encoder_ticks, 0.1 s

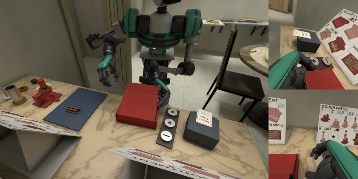R joints 46 62 -36 123 39 -70 86, 553 -214 162, 29 40 -87, 88 -47 8, 39, tips 14 20 125, 24 74 125, 6 74 126, -10 41 66, -22 39 59. L joints 34 3 -47 97 -36 -90 137, 589 20 74, 79 -27 -55, -26 -96 10, 0, tips 15 -39 124, 24 -52 126, 6 -54 124, -10 -43 56, -22 -42 51. Torso joints 223. Base. Camera 1052 -20 512, -78 -13 -61, -16 99 0
2575,2754,1640,3447,2494,1253,3026,39,14,20,125,24,74,125,6,74,126,-10,41,66,-22,39,59,2434,2078,1516,3153,1640,1025,3610,0,15,-39,124,24,-52,126,6,-54,124,-10,-43,56,-22,-42,51,223,0,0,2048

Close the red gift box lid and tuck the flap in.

2631,2738,1623,3400,2560,1245,2880,44,15,17,125,23,77,125,6,77,126,-10,40,66,-22,39,59,2437,2076,1516,3145,1647,1025,3602,0,13,-50,120,21,-41,121,6,-55,124,-10,-43,56,-22,-42,51,222,0,0,2048
